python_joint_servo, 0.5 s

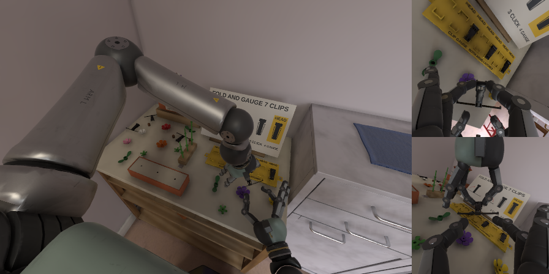R joints 34 44 -112 126 70 -11 82, 432 -25 892, 84 54 2, 46 -75 48, 44, tips 0 -31 145, 23 101 131, 0 30 147, -23 103 129. L joints 107 23 -110 124 -65 -21 -45, 496 32 910, 42 -15 -90, 51 -78 37, 16, tips 0 19 144, 23 -84 143, 0 -15 146, -23 -82 144. Torso joints 687. Base. Head 23 44. Camera 130 31 1417, 66 28 -70, 39 -92 0
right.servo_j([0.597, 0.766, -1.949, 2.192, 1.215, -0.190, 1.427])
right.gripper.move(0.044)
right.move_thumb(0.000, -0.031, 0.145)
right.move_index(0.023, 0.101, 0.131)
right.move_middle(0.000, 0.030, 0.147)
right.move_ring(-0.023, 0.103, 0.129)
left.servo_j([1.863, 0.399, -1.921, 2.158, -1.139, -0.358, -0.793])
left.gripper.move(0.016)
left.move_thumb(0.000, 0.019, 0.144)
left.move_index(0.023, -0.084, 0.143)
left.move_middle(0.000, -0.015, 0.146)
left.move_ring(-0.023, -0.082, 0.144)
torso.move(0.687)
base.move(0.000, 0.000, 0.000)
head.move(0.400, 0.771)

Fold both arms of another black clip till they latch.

right.move_thumb(0.000, -0.032, 0.145)
right.move_index(0.023, 0.103, 0.129)
right.move_ring(-0.023, 0.102, 0.129)
left.servo_j([1.862, 0.404, -1.922, 2.161, -1.137, -0.360, -0.796])
left.gripper.move(0.001)
left.move_thumb(0.000, 0.009, 0.141)
left.move_index(0.023, -0.089, 0.140)
left.move_middle(0.000, 0.001, 0.140)
left.move_ring(-0.023, -0.080, 0.145)
